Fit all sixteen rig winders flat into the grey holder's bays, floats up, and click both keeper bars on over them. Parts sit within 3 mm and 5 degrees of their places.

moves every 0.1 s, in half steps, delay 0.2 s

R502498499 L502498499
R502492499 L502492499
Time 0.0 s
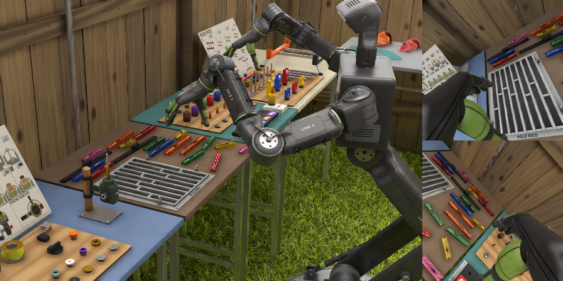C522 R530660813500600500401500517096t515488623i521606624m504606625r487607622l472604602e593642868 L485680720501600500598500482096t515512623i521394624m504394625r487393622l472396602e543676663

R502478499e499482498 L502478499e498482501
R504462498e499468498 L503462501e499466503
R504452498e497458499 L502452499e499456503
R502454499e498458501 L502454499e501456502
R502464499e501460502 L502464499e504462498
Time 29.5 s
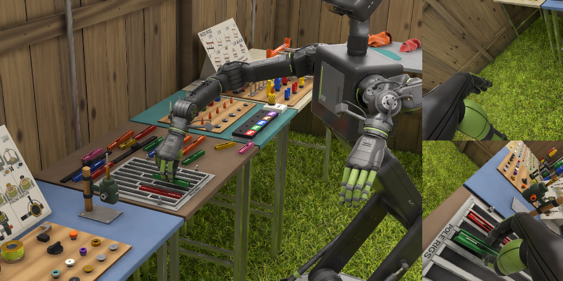C522 R471726715495600503457500410014t515532625i524560626m506561625r490542556l478542551e521665800 L589674591500600500555500583096t515512623i521394624m504394625r487393622l472396602e677612630

hold
R500504500500502500500
R500514500501506497500
R503518501500506496500
R503516501
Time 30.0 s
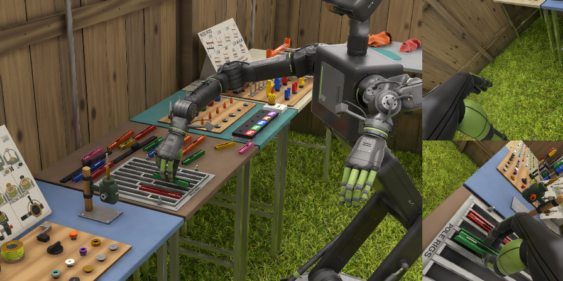C522 R471726715495600503457500410014t516532624i524560626m506561625r490543556l478542551e521665800 L589674592500600500555500583096t515512623i521394624m504394625r487393622l472396602e677612630

R503510501
R506508499
R506504499
hold
hold
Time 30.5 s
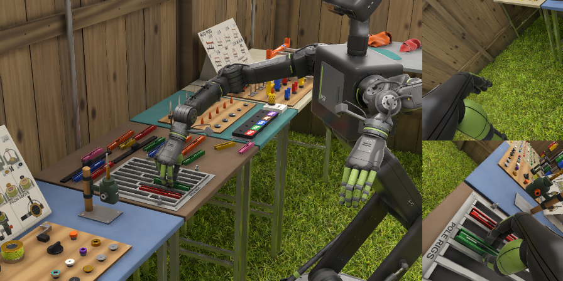C522 R472731715497600503454501411014t516532624i524560626m506561625r490543556l478542551e522667799 L589674592500600500555500583096t515512623i521394624m504394625r487393622l472396602e677612630

Rt501506499i499497499m500497499
Rt501500500i500499500m500499500
Rt500498500i500502500m500502500
Rt500497500i500503500m500503500
hold
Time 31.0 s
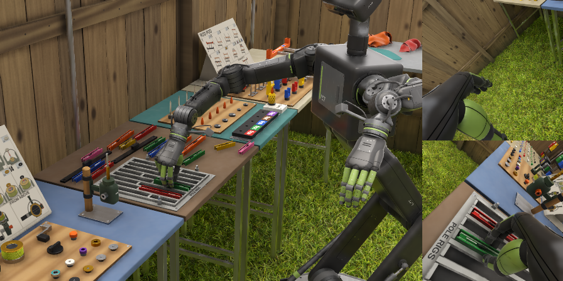C522 R472731715497600503454501411016t515531625i524561626m507562626r490543556l478542551e522667799 L589674592500600500555500583096t515512623i521394624m504394625r487393622l472396602e677612630

Rt500499500i500504500r500500501l500500501
R501498502i500502500r500500503
Rt500501500r500499503l501498505
R501486502i500499500r500498507l500499503
R501464502l501497504
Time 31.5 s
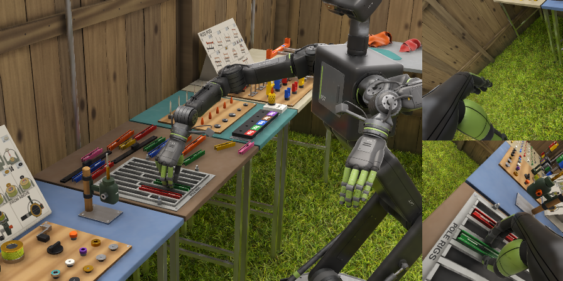C522 R472731714497600503454501411021t515529625i524565626m507564626r490542558l478542552e522667799 L589674592500600500555500583096t515512623i521394624m504394625r487393622l472396602e677612630

R502452508498508501500r500500503l501498503
R503460516498524501500r500500502l501499504e497476521
R506478532499534498500r500500502e501480530
R508490549499536498500e506490541
R510498568499536498500e513496556
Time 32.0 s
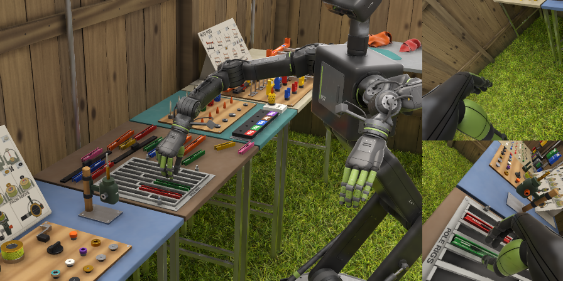C522 R473723716497600503444501417020t515530625i524564626m507564626r490541565l479538559e521663802 L589674592500600500555500583096t515512623i521394624m504394625r487393622l472396602e677612630

R515500584499536498500e519496569
R517498594500536500500
R516498596500538500500
R515496594499536498500
R514498597499536498500
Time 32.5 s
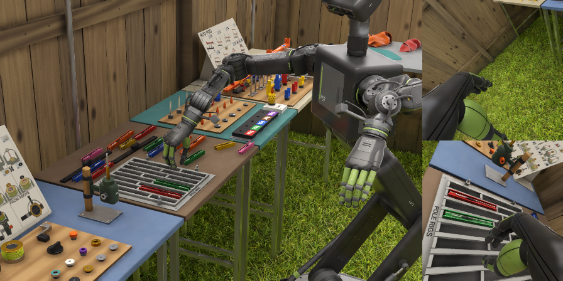C522 R476723737498600503420500440020t515530625i524564626m507564626r490541566l479539560e526662819 L589674592500600500555500583096t515512623i521394624m504394625r487393622l472396602e677612630

R514500597499536498500
R516500596499536498500
R516500596500536500500e538484553
R515498594500538500500
R515498594499536498500
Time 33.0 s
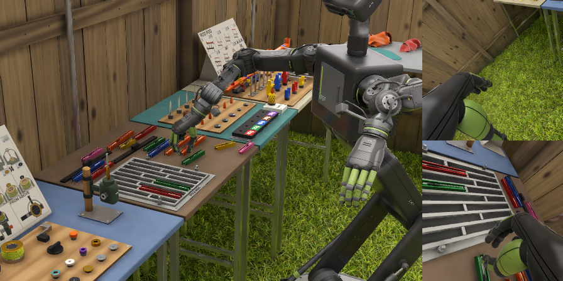C522 R480723763500600502404501471020t515530625i524564626m507564626r490541566l479539560e536661836 L589674592500600500555500583096t515512623i521394624m504394625r487393622l472396602e677612630

R515500594499536498500
R514500597500536500500
R513498595500536500500
R514498586500536500500
R511500572500536500500
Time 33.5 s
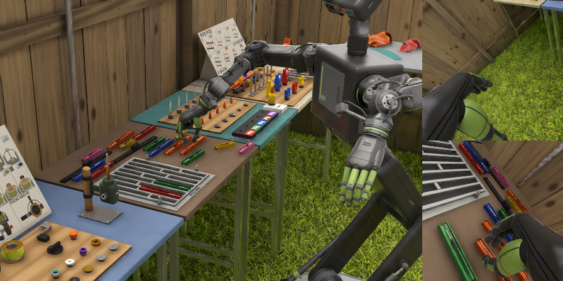C522 R484722789500600502400500506020t515530625i524564626m507564626r490541566l479539560e548657850 L589674592500600500555500583096t515512623i521394624m504394625r487393622l472396602e677612630

R508504556500536500500
R506510537500536500500
R502518519500528500500
R501524506499514498500
R498518501
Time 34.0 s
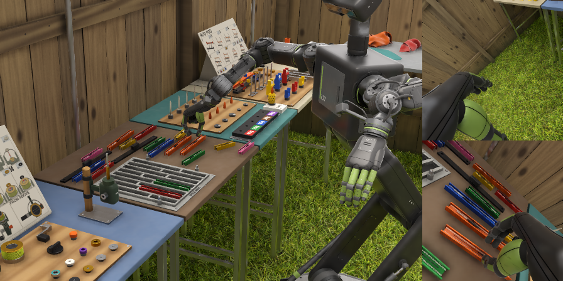C522 R487724804500600501408500538020t515530625i524564626m507564626r490541566l479539560e555655855 L589673592500600500555500583096t515512623i521394624m504394625r487393622l472396602e677612630

R500508500
hold
hold
hold
hold
hold
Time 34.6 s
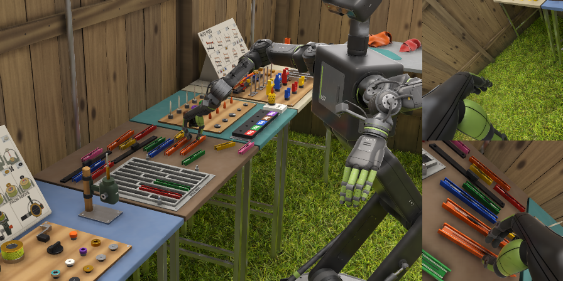C522 R487727805501600500409501542020t515530625i524564626m507564626r490541566l479539560e554657854 L589674592500600500555500583096t515512623i521394624m504394625r487393622l472396602e677612630

R497500499
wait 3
R500512500t500496500i500504500m500504500
R502526499
R502528499
R500520500501500502500
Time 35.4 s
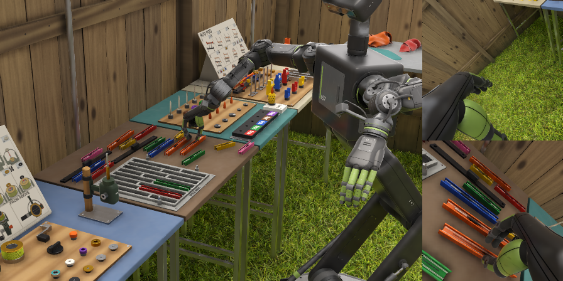C522 R487728804501600500409501541022t515529625i524565626m507565626r490541566l479539560e553657853 L589673592500600500555500583096t515512623i521394624m504394625r487393622l472396602e677612630

hold
hold
R498498501
hold
Rt500507500i500493500m500494500
hold
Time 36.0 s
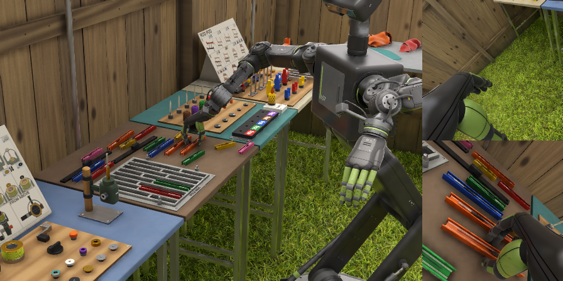C522 R487733804500600501409500542028t515526625i524568626m507568626r490541566l479539560e553659853 L589674592500600500555500583096t515512623i521394624m504394625r487393622l472396602e677612630

Rt500506500i499492500m500494500
Rt500505500i499493500m500494500
Rt500500499i500498499m500494499
Rt501505498i500496498m500498498
Rt501511497i499495498m499498498r500500498l500501498
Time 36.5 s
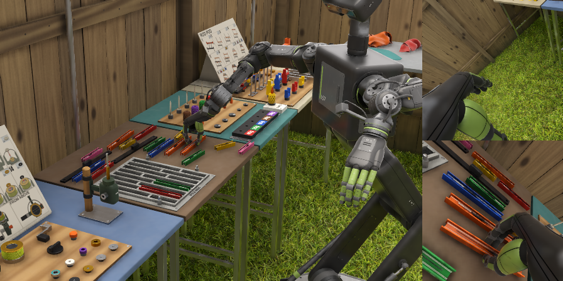C522 R487733804500600501409500541016t515531625i524561627m507562626r490541566l479539560e553659853 L589674592500600500555500583096t515512623i521394624m504394625r487393622l472396602e677612630

Rt501516496i499494498m499497498r500500497l501500497
R500494500t501514496l501500497
R500474500i499493498m500495498r500500497l501500497
R500452500500498500500r500500497e503476505
R498450492500486500500t502512497l500500498e506474508
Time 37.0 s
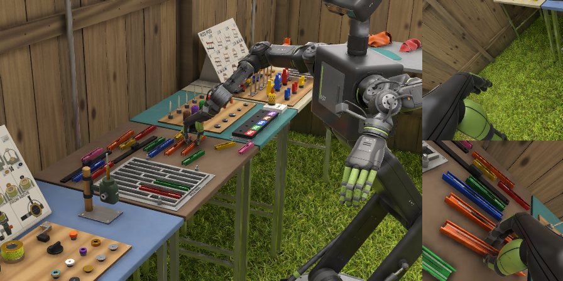C522 R487733804500600501409500541014t514532624i524560626m506561625r490540563l479539557e553659853 L589674592500600500555500583096t515512623i521394624m504394625r487393622l472396602e677612630

R496460482502470499500r500500497l500500498e508484507
R494472468502464499500
R490480450502462499500r500501497l500501498
R484488432502462499500
R482496423500464500500
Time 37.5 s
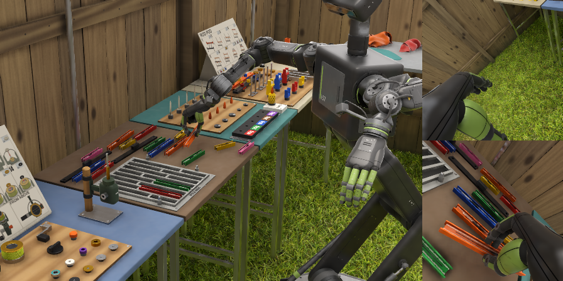C522 R486722801500600502403500525014t514532625i524560626m506561625r490540559l479539553e554654854 L589674592500600500555500583096t515512623i521394624m504394625r487393622l472396602e677612630

R479498417500464500500r500501499l500501499
R480498414500462500500
R481498416501464502500
R482498418501464502500r499501499l500501499
R482498418502464499500e458504453
